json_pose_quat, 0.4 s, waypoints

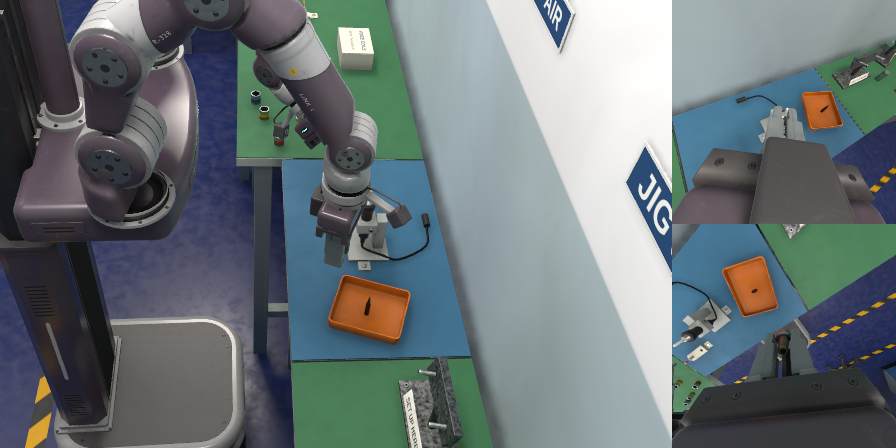R 370 -257 230, 0 0 -100, -43 -90 0, 21. L 436 -22 203, 66 -48 -58, -59 -81 0, 8. Base. Camera 216 -978 1077, 14 67 -73, 99 -11 9
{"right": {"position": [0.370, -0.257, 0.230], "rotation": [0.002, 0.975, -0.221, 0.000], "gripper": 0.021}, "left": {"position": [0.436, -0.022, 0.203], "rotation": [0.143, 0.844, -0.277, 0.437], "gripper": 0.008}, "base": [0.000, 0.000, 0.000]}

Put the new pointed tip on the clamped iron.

{"right": {"position": [0.370, -0.257, 0.229], "rotation": [0.002, 0.975, -0.221, -0.001], "gripper": 0.000}, "left": {"position": [0.459, -0.049, 0.201], "rotation": [0.144, 0.843, -0.278, 0.438], "gripper": 0.000}}
